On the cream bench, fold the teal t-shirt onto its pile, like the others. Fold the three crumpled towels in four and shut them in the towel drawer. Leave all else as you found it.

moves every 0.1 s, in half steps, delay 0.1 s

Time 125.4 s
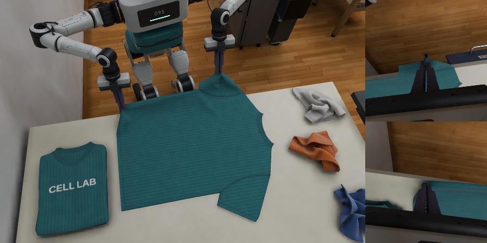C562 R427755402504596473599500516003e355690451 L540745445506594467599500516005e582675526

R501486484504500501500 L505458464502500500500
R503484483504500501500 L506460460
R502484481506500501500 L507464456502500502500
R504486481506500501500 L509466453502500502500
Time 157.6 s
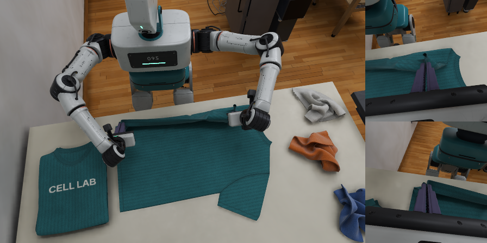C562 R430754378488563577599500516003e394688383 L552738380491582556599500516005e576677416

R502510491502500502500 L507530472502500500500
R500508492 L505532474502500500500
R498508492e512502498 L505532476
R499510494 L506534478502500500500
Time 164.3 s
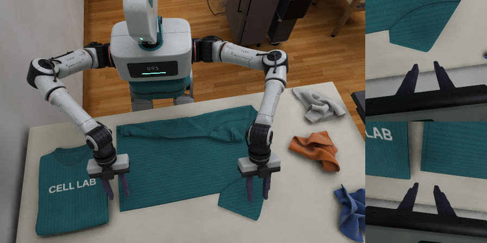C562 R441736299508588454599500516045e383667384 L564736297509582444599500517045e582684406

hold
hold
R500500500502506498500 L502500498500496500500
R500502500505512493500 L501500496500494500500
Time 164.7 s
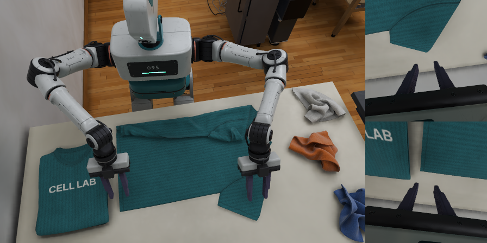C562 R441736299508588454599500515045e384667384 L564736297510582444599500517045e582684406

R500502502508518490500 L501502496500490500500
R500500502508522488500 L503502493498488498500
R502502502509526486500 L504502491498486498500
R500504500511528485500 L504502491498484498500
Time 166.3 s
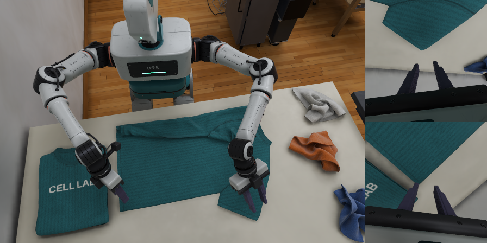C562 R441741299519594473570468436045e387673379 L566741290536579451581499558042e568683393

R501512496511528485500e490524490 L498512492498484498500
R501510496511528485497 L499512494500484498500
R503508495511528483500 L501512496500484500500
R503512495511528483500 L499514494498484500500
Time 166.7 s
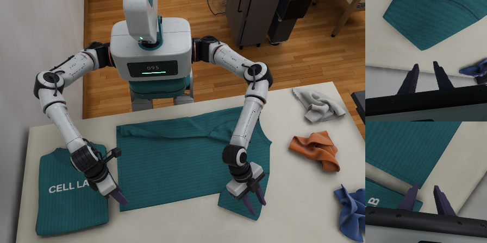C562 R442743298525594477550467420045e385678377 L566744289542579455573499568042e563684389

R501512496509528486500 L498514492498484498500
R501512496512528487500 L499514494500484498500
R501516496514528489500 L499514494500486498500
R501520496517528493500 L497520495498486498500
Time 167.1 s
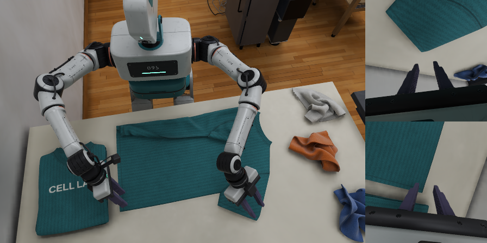C562 R442746297530593479527471408042e385680376 L566747287548578460565500576042e557687384

R497524495519528494500 L495522495498484498500e478526480
R497530495519528494500 L495524495500484500500
R496534493519526494500 L495530495500484500500
R496536491517526494500 L495530495500484498500
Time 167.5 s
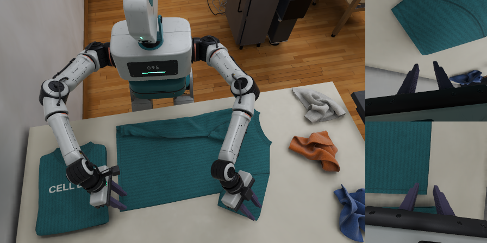C562 R442752296531594486505484401042e389685372 L565752286553577465555500584042e551692380

R496536491517526494500 L495530495500486498500
R496532493515524495500 L495526495500488498500
R499526494511518496500 L497522496498490500500
R499518496509514496500 L496516499498492500500
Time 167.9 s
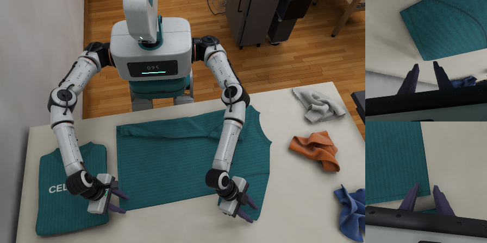C562 R441759294533594492486497401042e393692369 L564759285557577471546500589042e544698377

R498510498 L498508498
hold
hold
hold
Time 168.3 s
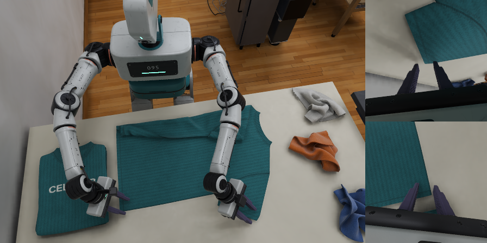C562 R441761294534594494482500402042e394693369 L563760285558577472543500590042e542699376

R499504496 L500504500
R501510494 L500510502
R501514496 L500514502
R501512496 L502512502
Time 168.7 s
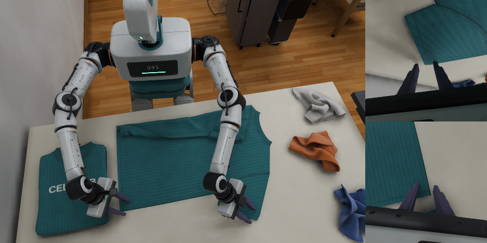C562 R441763293534594494482500402042e395695368 L563762285558577472543500590042e543700376

R499512494 L500512502
R501512496 L498512500
L498508500
hold
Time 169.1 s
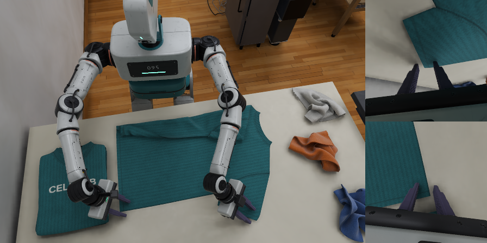C562 R441765292534594494482500402042e396697368 L563764285558577472543500590042e543701376

hold
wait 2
R500502500 L504502499
R502506500 L505506497
R502508500 L505508497
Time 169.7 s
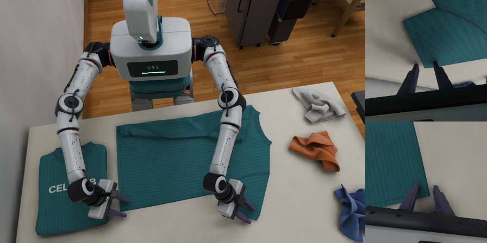C562 R441765292534594494482500402042e396697368 L564764285558577472543500590042e543701376

R502508500 L504508497
R502508500 L504510497
R504508499500500502496 L502510500500500500496
R504510501 L502510502
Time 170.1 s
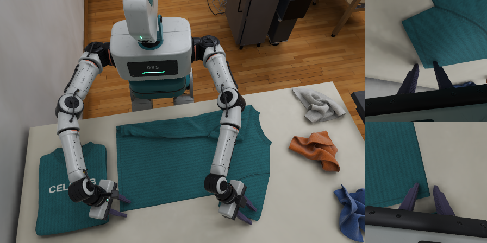C562 R441766292534594493482500402042e397697368 L564765285558576472543500590042e542702376

R502510502500500500492 L504510501502500502492
R500510502 L502510502
R501510504500500500496 L503512504500500500495
R501510504
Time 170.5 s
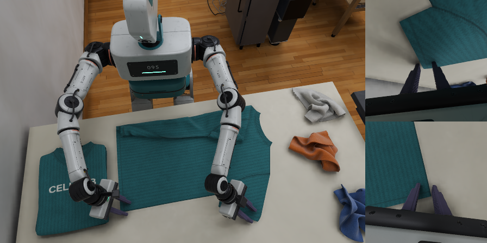C562 R442766293534594493481500402030e395697368 L565765285559576472543500590029e543701376

R501510504500500502496 L505512503500500502496
R501512506 L505514505
R501512504502500502495 L505514505502500502496
R501512506 L505514505
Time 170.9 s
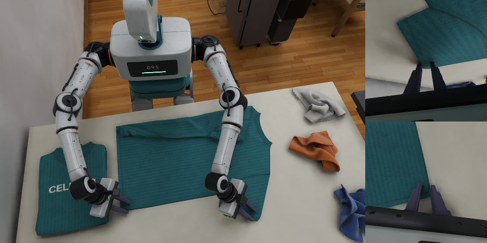C562 R442766293534594493481500402021e394696368 L565765286558576472543500590021e545701376

R503512504500500500496 L505514503500500502496
R503512505 L505514505
R501512504500500502496 L505514505502500502496
R501512506
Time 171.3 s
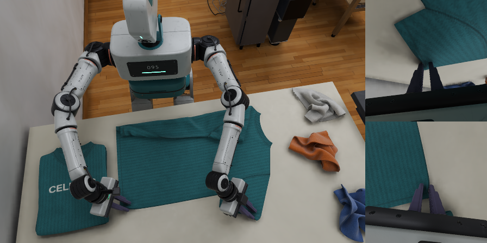C562 R442766294534594493481499402013e393695369 L566765287558576471544500590013e546700377

R501514504502500500497 L505514505502500502497
R501512506 L506516507
R501512506502498502497 L505516505500500500497
R501514506500498502500 L505516505
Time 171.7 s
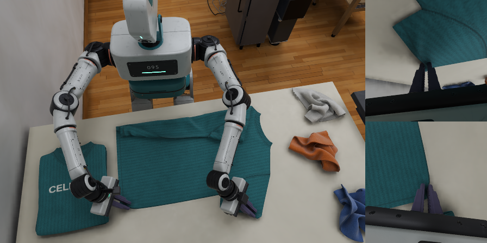C562 R442766295534594493481500402004e392695369 L567765287558576471544501590005e548699378

R501514506 L505516505
R502514508 L506516507
hold
R501512504502500502495 L503516505
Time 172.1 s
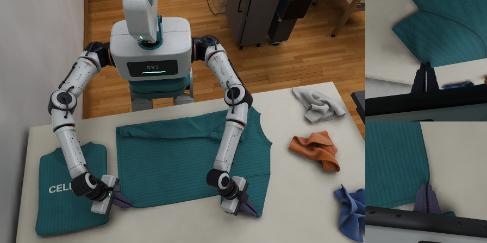C562 R442766296534594492481499402004e391694369 L567765288558576470544501590005e549699378

R501514504 L503516504504498501500
L505518503
hold
hold
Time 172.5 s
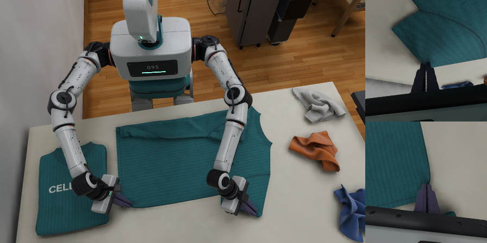C562 R442766296534594492481499402002e391693370 L567765288559576471544501590005e549699378

R499510504 L501508504
R497504505504500501500 L499496506503498504500
R493498506 L497478507503498504500
R493490506504500499500 L496462509502496502500
R493482507502498502500 L495454513502494502500
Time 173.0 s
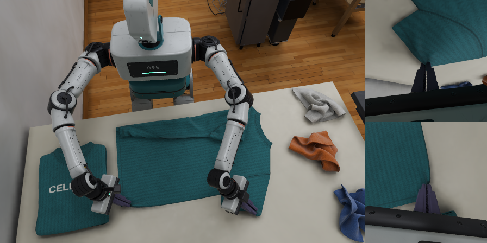C562 R442765297533594494481500402002e390693370 L567762289558577473542500591004e549696379

R497478507500494502500 L497450513502492502500
R500478508500494502500 L497450517501492504500
R497480507500494502500 L496450521501492504500
R500480508501494504500 L498452523502492502500
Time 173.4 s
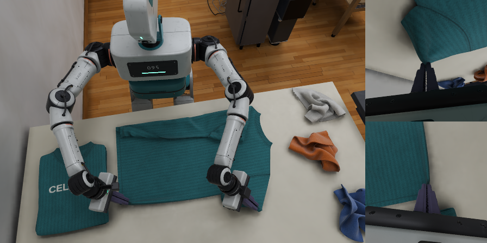C562 R441761298532594496485501401002e390691370 L566751293557579477537500593004e549690380

R500480510501494504500 L497454523502492502500
R498482511500494502500 L497456525500490502500
R496484511498494502500 L498458529500490502500
R498484511496494503500 L494458532503490504500
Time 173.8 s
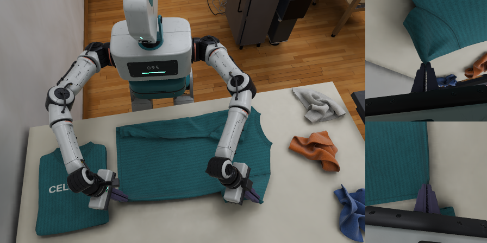C562 R441756301531595497489501401002e390688371 L565740298558580481531500595004e550685382

R498484513496494503500 L495458534503488504500
R497486515496494503500 L495460538501488504500
R497486515496492503500 L494462540501488504500
R497486517496492503500 L493466544500488502500
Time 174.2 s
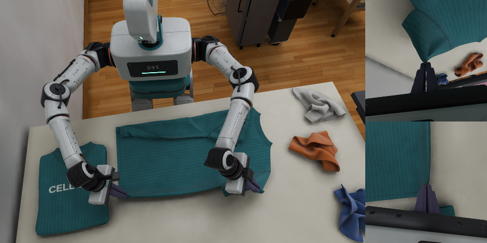C562 R440753304528596496495497400002e387684374 L564730307556582488522500598004e552679386

R497490517495492503500 L493470544500488502500
R495492517493494504500 L493476544499486504500
R498492519493494504500 L493482546497484505500
R496494519490492502500 L493484548493484506500
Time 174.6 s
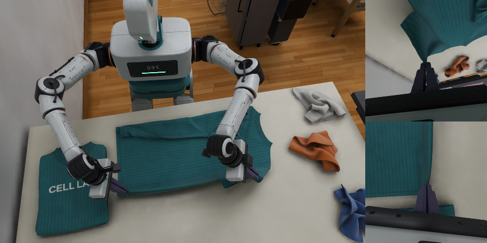C562 R439751307526596492499492400002e382680377 L562725316556583491513501599004e557675391

R496496521488492502500 L492484551491484506500
R496496521486494503500 L490486553491482506500
R496496521486494503500 L490490553491482506500
R496498521488492502500 L492494551491484508500e527486533
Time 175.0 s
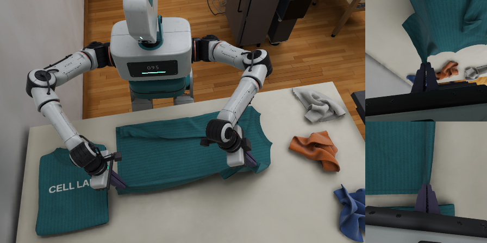C562 R439750312525596484505483402002e375675382 L560722327553584492501509600004e565671397

R496498521488492502500e469496520 L491498549491486508500
R496500521486494503500e469494520 L491504549489488506500
R498502519484496501500e472490522 L491508547485490505500
R496506519484496501500e474494522 L493514546485492507500
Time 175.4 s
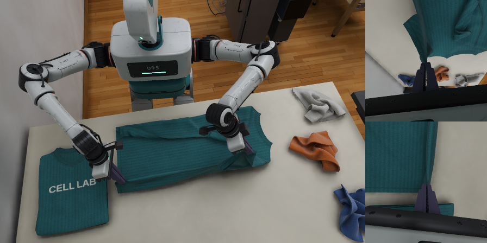C562 R438749316524594476510473404002e369674387 L558722338550586489490518598004e572670406

R496508519486496501500e473498520 L493520544485492507500
R498510519486496503500e475502515 L494524540487492507500
R499510516486496503500e478506513 L493524536487494505500
R498508513490498500500e482508510 L496522529491494504500
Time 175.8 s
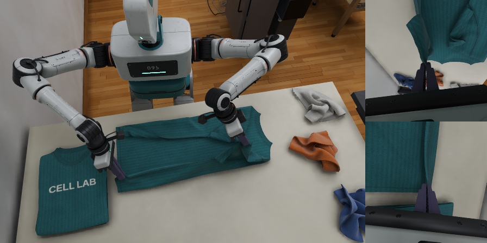C562 R437751321524591465514462409002e364674390 L557726348547586481484529594004e580672413

R498506509494498499500e485508505 L496516521495496503500
R499504504496498501500e490506502 L498510511496498503500
hold
hold
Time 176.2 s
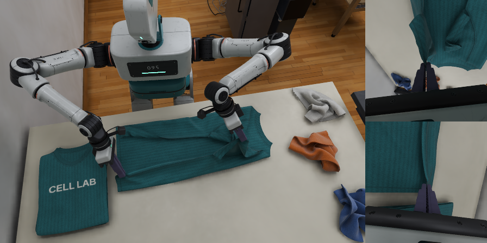C562 R437752322524589462515458411002e361675391 L556729352546586478481534592004e583673415

hold
hold
hold
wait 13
R498500502498500498500 L498504509
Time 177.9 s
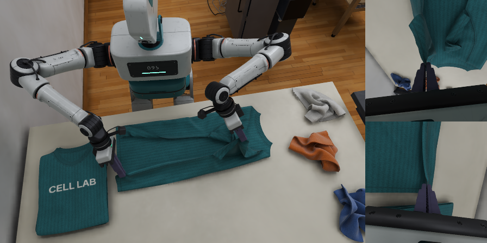C562 R437752322524589462515458411002e361675391 L556729352546586478481533592004e583673415

R499502506496500499500 L498510519500498502500
R498504511494500499500 L495514527501498504500
R498506513492500500500e485508507 L494518532501498506500
R498508513492500500500e483516506 L493522538502498508500
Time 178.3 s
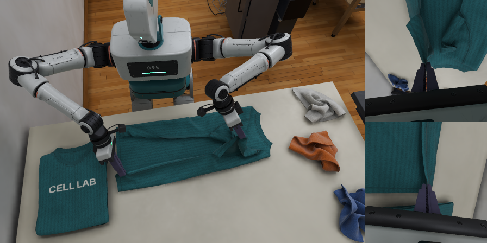C562 R437753324525587457515453413002e359676393 L556732357544588479479532592004e585675418

R497510513492500500500e483516506 L492526540502498508500
R497510515491500498500e481516508 L493528538502496508500
R498508513491500498500e481516508 L493528538502496508500
R498508513491500498500e483518506 L493530538502498508500
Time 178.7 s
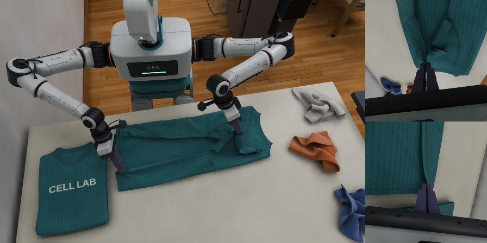C562 R436755327526583451514447417002e355679394 L554739367538590481475530592004e589679422

R497508513491500498500e483520506 L495530536502498508500
R497512515492500500500e485516505 L495532536502496508500
R497512515492500500500 L495534534502496508500
R498512513491500498500 L494536532500496510500
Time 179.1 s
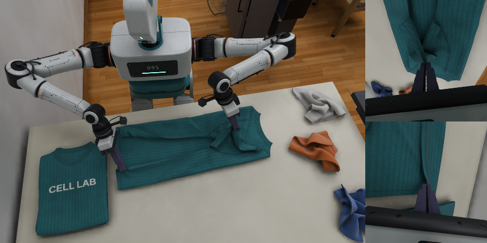C562 R436758331527580446513441420002e351683396 L553746374533593482471528592004e593684426

R498512513491500498500 L494536532500496510500
R497514513492500500500 L494536532502496508500
R497514513492500500500 L495538527501498506500
R498516513494500499500 L497538523501498506500
